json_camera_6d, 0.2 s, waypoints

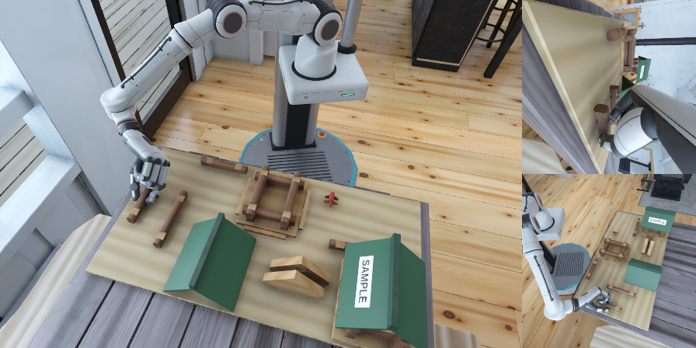R -352 67 1026, -21 98 -1, 96 21 -17, 8, tips 22 45 177, 22 87 178, 9 62 105, -14 57 93, -31 55 85. Base. Camera 872, 0 -64 -77
{"arm": {"position": [-0.352, 0.067, 1.026], "rotation": [0.165, 0.049, 0.985, 0.963, 0.208, -0.172], "gripper": 0.008, "thumb": [0.022, 0.045, 0.177], "index": [0.022, 0.087, 0.178], "middle": [0.009, 0.062, 0.105], "ring": [-0.014, 0.057, 0.093], "little": [-0.031, 0.055, 0.085]}, "base": [0.000, 0.000, 0.000]}

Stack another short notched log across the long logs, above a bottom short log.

{"arm": {"position": [-0.352, 0.067, 1.026], "rotation": [0.165, 0.048, 0.985, 0.963, 0.208, -0.172], "gripper": 0.000, "thumb": [0.023, 0.058, 0.173], "index": [0.024, 0.074, 0.174], "middle": [0.009, 0.061, 0.100], "ring": [-0.014, 0.057, 0.089], "little": [-0.030, 0.056, 0.081]}, "base": [0.000, 0.000, 0.000]}
